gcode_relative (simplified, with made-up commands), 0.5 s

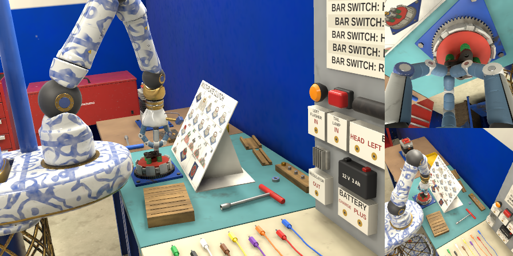R 335 206 885, -6 11 -99, -93 -37 1, 5, tips 0 -11 131, 9 6 130, -9 5 131. Base. Camera 104 -1188 1355, 24 93 -28, 96 -28 -9

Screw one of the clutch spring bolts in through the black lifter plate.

G91 G1 X0.1 Y-0.2 Z8.7 A0.0 B0.0 C0.0 S0.0
